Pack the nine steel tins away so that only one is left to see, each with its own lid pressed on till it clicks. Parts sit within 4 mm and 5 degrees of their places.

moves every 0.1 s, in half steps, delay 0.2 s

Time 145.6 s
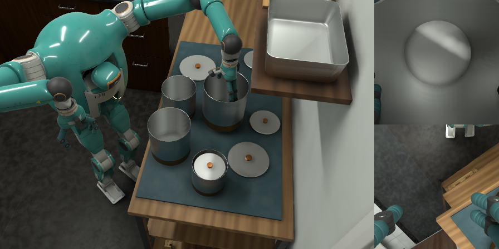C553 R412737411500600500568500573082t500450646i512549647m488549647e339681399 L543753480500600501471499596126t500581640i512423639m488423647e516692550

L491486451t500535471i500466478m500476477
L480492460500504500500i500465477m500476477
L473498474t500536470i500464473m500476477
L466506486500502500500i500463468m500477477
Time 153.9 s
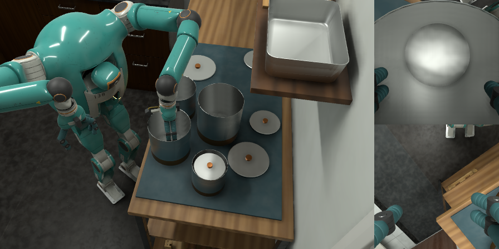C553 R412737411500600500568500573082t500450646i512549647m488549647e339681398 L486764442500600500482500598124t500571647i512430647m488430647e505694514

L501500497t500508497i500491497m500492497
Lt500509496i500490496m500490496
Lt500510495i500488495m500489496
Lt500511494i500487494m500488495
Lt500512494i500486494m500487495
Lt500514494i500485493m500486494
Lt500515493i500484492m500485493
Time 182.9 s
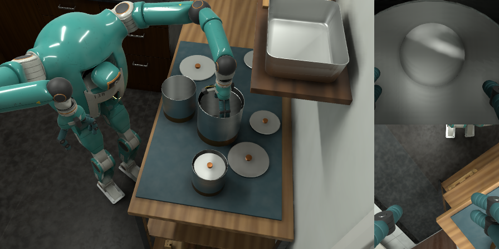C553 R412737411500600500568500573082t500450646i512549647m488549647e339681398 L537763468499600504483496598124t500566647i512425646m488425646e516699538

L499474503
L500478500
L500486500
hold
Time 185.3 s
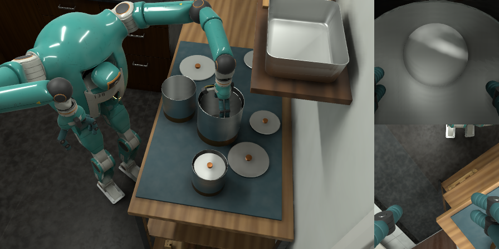C553 R412737411500600500568500573082t500450646i512549647m488549647e339681398 L537762467500600501483499599119t500567647i512431648m488431648e517699540

Lt500510496i500494496m500495496
L500498500i500488495m500488495
Lt500517498i500488497m500488497
L500496500t500509498i500495498m500494498
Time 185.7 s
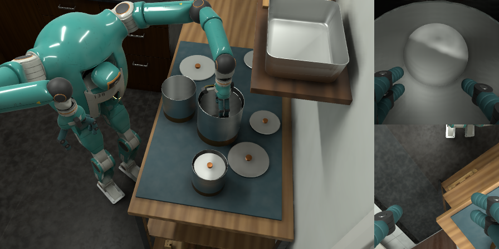C553 R412737411500600500568500573082t500450646i512549647m488549647e339681398 L537762467500600500483500599073t500541649i512451651m488452651e517699540

L500488500
L500472500i500499499
L500452500
L500440500
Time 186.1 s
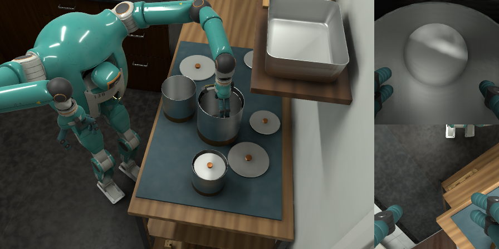C553 R412737411500600500568500573082t500450646i512549647m488549647e339681398 L537761468500600500483500599107t500562646i512438647m488438647e517699540

L500440500
L500448500500500500500
L500462500
L500476500
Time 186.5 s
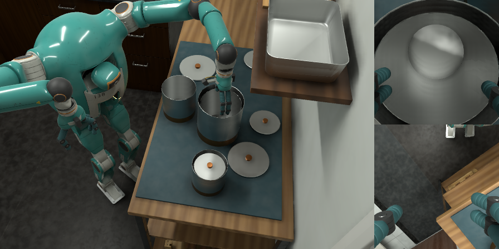C553 R412737411500600500568500573082t500450646i512549647m488549647e339681398 L537749468500600500483500599109t500564646i512437647m488437647e515694540

L500490500
hold
hold
L500486500t500493500i500505500m500505500
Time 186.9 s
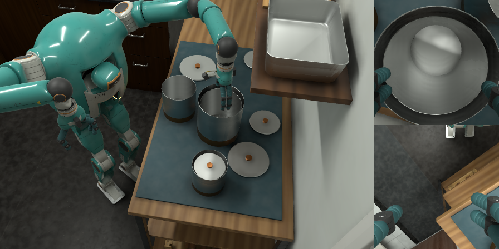C553 R412737411500600500568500573082t500450646i512549647m488549647e339681398 L537744468500600500483500599109t500564646i512437647m488437647e515693539

L495472503t500488500i500511500m500512500
L476476515t500492500i500502500m500502500e497480523
L457490529t500494501i500504501m500504501e500482542
L436502544t500504500i500503500m500503500e503486562
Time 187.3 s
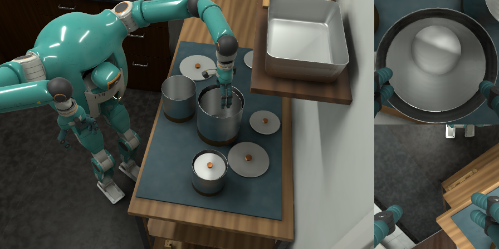C553 R412737411500600500568500573082t500450646i512549647m488549647e339681398 L536741468500600500483500599100t500558646i512441647m488441647e515691539

L418506554t500502500i500504500m500504500
L410516560t500500499
L409518558t500496499i500503499m500503499
L408528556t500497500i500500499m500500499
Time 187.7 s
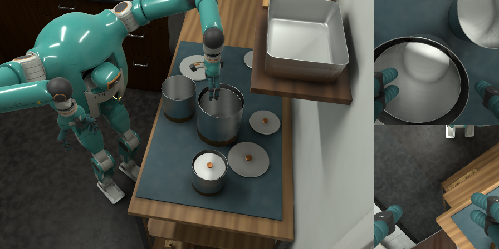C553 R412737411500600500568500573082t500450646i512549647m488549647e339681398 L521741478501600500483500599093t500557646i512446647m488447647e515688555

L412536556t500488500i500510500m500510500e495500550
L426540548t500499500i500501500m500501500e496498543
L441540538t500494500i500507500m500507500
L457536526t500504500i500497500m500497500
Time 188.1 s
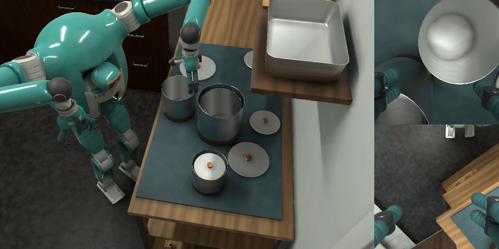C553 R412737411500600500568500573082t500450646i512549647m488549647e339681399 L503747490501600500483500598081t500549646i512451647m488451646e514688565

L474522516
L488510507
hold
hold
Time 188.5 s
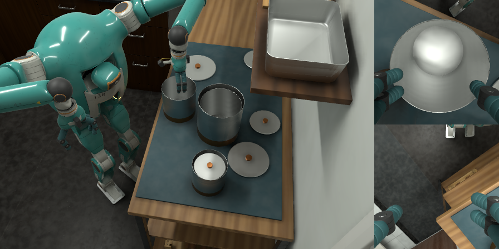C553 R412737411500600500568500573082t500450646i512549647m488549647e339681398 L495754495500600500483500598083t500551646i512450647m488451647e514689568

L500500500
L500504500
L500516500
L499532498
L499552498
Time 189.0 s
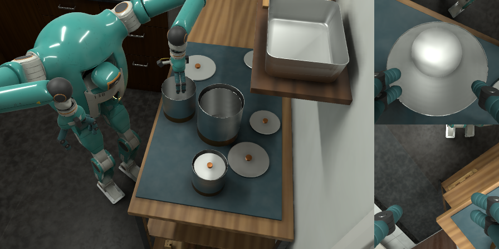C553 R412737411500600500568500573082t500450646i512549647m488549647e339681398 L494755495500600500483500598085t500551646i512449647m488450647e514689567

L500562500
L500554500
L500536500
L500518500
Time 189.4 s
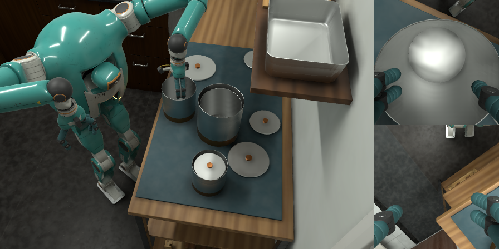C553 R412737411500600500568500573082t500450646i512549647m488549647e339681398 L494764495500600501483499598085t500551646i512449647m488450647e516693566

hold
hold
Lt500503500i500496500m500497500
L499502498t500512500i500486500m500488500
Lt500516500i500479499m500483500
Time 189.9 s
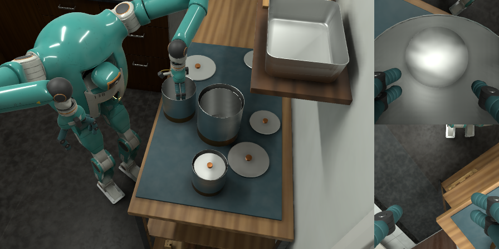C553 R412737411500600500568500573082t500450646i512549647m488549647e339681398 L494769495500600500483500598085t500551646i512450647m488450647e517695565

Li500478498m500484500
L502500499t500511499i500478495m500485498
Lt500515497i500479494m500486497
Lt500519495i500480493m500487496
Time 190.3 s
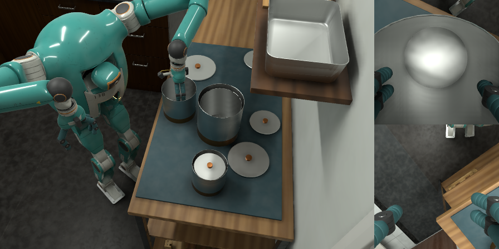C553 R412737411500600500568500573082t500450646i512549647m488549647e339681398 L494769495500600500483500598104t500559648i512437649m488438648e517695565

Lt500522493i500481492m500487496
Lt500524492i500480492
L500500500500500500500t500525491i500479491m500486495
Lt500526490i500477490m500484494
Lt500527488i500476489m500483493
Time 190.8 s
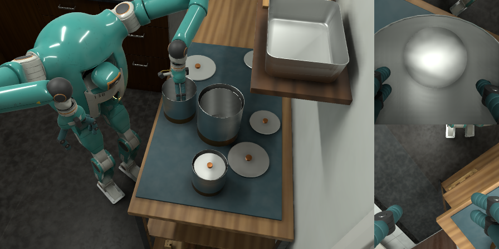C553 R412737411500600500568500573082t500450646i512549647m488549647e339681398 L494769495500600500483500598106t500559649i512436650m488436649e517695565

Lt500528488i500475489m500482493
Lt500530487i500474488m500481492
L498502501t500532486i500473487m500480491
Lt500533486i500472486m500479491
Lt500533485i500470485m500477490
Lt500534485i500469485
L500500500t500535485i500468484m500475489
L500490500t500538484i500467483m500474488
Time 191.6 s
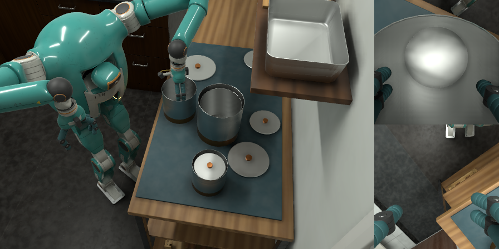C553 R412737411500600500568500573082t500450646i512549647m488549647e339681398 L494769495500600499483501598102t500556648i512437649m488437649e517695566

L500476500t500539483i500466482m500473487
L503458498t500539483i500464482m500472487
L503442498t500541482i500462480m500469485e490472506
L507424496t500542482i500460480m500467485e487466506
L509412492t500543481i500460478m500466483e487464506
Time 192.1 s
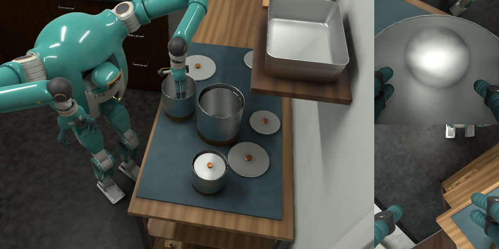C553 R412737411500600500568500573082t500450646i512549647m488549647e339681398 L494765495500600500483500598099t500555648i512439649m488439649e516694566

L511402491t500544481i500458477m500465483
L511392491t500545481i500458476m500464482
L510394494t500545480i500457475m500463481
L510402494t500545479i500457475m500462480
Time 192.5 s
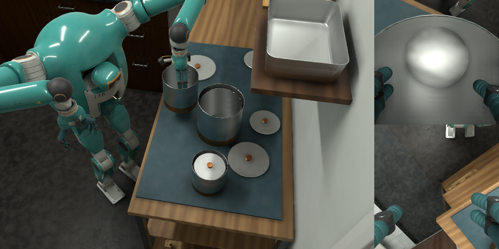C553 R412737411500600500568500573082t500450646i512549647m488549647e339681398 L497744494500600500483500598100t500555649i512438649m488438649e513685567

L510414494502500499500
L509426492i500457475m500461479
L512444493i500457475m500461478e491478489
L517458490500500500500t500546478m500460477
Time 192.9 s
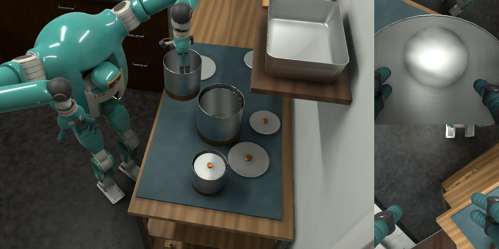C553 R412737411500600500568500573082t500450646i512549647m488549647e339681398 L498726492500600500483500599102t500555650i512436648m488436649e511681565

L531476481i500456474
L548488471m500459476
L565496460
L575498454m500459476
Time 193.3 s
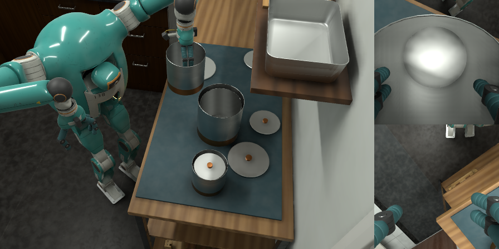C553 R412737411500600500568500573082t500450646i512549647m488549647e339681398 L504717489500600501483499599103t500555650i512435648m488435648e510678560

L580498451502500499500
L581498448i500456474e498504436
L576498451i500456473m500458475e494500436
L567498459
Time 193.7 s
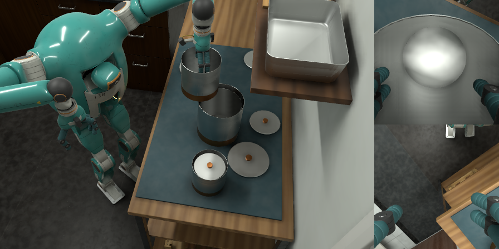C553 R412737411500600500568500573082t500450646i512549647m488549647e339681398 L518716480499600502483498599103t500555650i512435648m488435648e511680551

L555498467
L543498474m500458475
L531498481
L520498487m500458474
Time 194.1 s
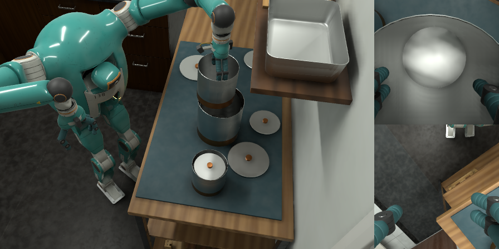C553 R412737411500600500568500573082t500450646i512549647m488549647e339681398 L533716471499600502483498599103t500555650i512434648m488434648e510681536

L510498494500500500500m500457474
hold
hold
hold
